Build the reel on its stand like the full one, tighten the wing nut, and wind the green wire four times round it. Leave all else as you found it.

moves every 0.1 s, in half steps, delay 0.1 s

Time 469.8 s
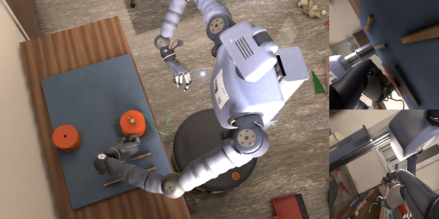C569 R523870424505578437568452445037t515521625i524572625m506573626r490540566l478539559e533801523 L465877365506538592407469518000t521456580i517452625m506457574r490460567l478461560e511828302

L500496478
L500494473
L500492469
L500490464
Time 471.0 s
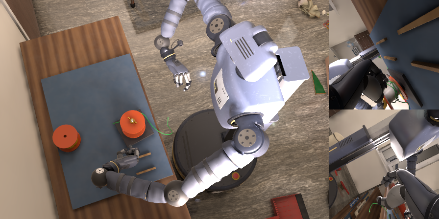C569 R523870424505578437568452445037t515521625i524572625m506573626r490540566l478539559e533801523 L466873351505538592407469518000t521456580i517452625m506457574r490460567l478461560e514824294

L512450474487484487500
L515438468484480481500
L514430464481480480500
L512432465481480480500
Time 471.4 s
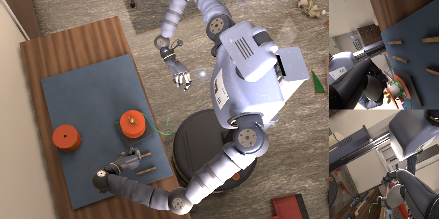C569 R523870424505578437568452445037t515521625i524572625m506573626r490540566l478539559e533801523 L468861345498548588402482508000t521456580i517452625m506457574r490460567l478461560e518819284

L511446472485484483500
L508462480491488487500
L505480491496494493500
hold
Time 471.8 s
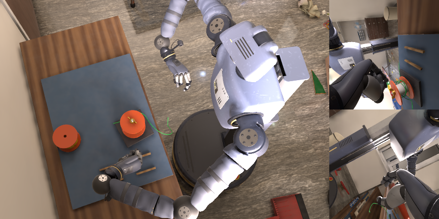C569 R523870424505578437568452445037t515521625i524572625m506573626r490540566l478539559e533801523 L470851339495557582400493498000t521456580i517452625m506457574r490460567l478461560e521814279

hold
hold
hold
R498494505t500497500i500504500m500503500 L507494492
R497490513t500489500i500512500m500512500 L518486482
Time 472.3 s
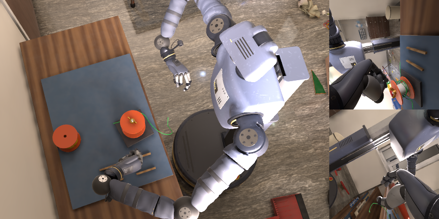C569 R523870424505578437568452445037t515521625i524572625m506573626r490540566l478539559e533800523 L470851339495557582400493499000t521456580i517452625m506457574r490460567l478461560e521814278

R497484521t500481500i500520500m500519500 L529478472
R495478527t500482500i500517500m500518500 L537472466
R494478528 L540470463e540480463
R494480528 L539470465e539478465
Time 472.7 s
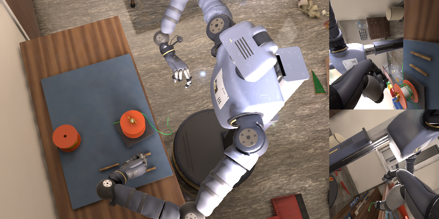C569 R522866429505578437568452445075t515502625i524592626m506592626r490540566l478539559e537796525 L476846333495557582400493498000t521456580i517452625m506457574r490460567l478461560e529811271

R494482523 L531476472500500500500
R495488516 L522484480
R497494508 L513492489
hold
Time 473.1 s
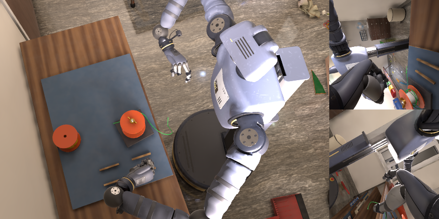C569 R520862433504578437568452445080t515499625i524593626m506594626r490540566l478539559e540794526 L483841327494557582400493498000t521456580i517452625m506457574r490460567l478461560e534809266

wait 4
R502500499
hold
hold
hold
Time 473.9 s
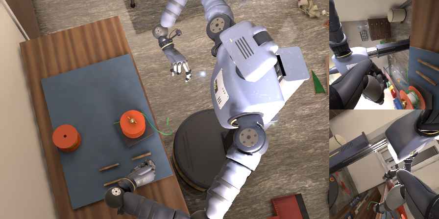C569 R521862433505578437568452445080t515499625i524593626m506594626r490540566l478539559e540794526 L483841327495557582400493498000t521456580i517452625m506457574r490460567l478461560e534809266

Lt500500502i499497501m500500501
Lt499502518i499483504m499499512r500501504l500501501
Lt497519538i500464504m498488532r499499524l501503514
Lt495542540i502454500m498460546r498473550l499490538
Lt495552525i504459496m499441537r498445551l495457546
Lt497537508m500456520r498436530l493437529
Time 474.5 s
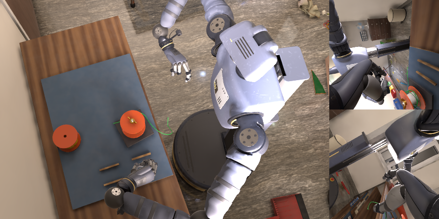C569 R521862433505578437568452445080t515499625i524593626m506594626r490540566l478539559e540794526 L483841327495557582400493498042t517481622i518413628m504435616r489451605l477461587e534809266

Lt499520499i503487496m500475502r499456506l496445506
Lt500508499m500489500r500481498l499474495
Lr500493498l501492496
Ll500496498
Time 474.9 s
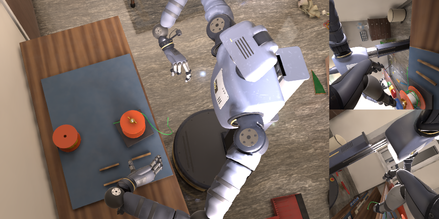C569 R521862433505578437568452445080t515499625i524593626m506594626r490540566l478539559e540794526 L483841327495557582400493498096t515511623i521398625m504396625r488395622l473401605e534809266

Ll499494497
hold
hold
hold
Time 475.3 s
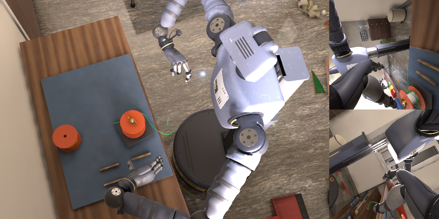C569 R521862433505578437568452445080t515499625i524593626m506594626r490540566l478539559e540794526 L483841327495557582400493498096t516512623i521398626m504394626r487393621l472396602e534809266

hold
hold
hold
hold
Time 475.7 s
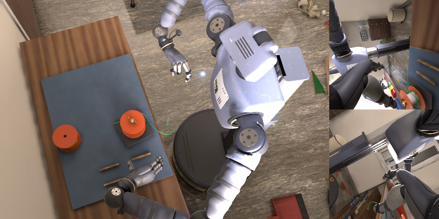C569 R521862433505578437568452445080t515499625i524593626m506594626r490540566l478539559e540794526 L483841327495557582400493498096t516512623i521398626m504394626r487393621l472395602e534809266

hold
hold
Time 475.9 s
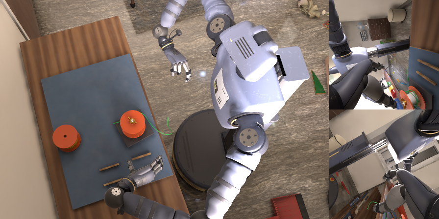C569 R521862433505578437568452445080t515499625i524593626m506594626r490540566l478539559e540794526 L483841327495557582400493498096t515512623i521398626m504394626r487393621l472395602e534809266

hold
hold
hold
hold
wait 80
done
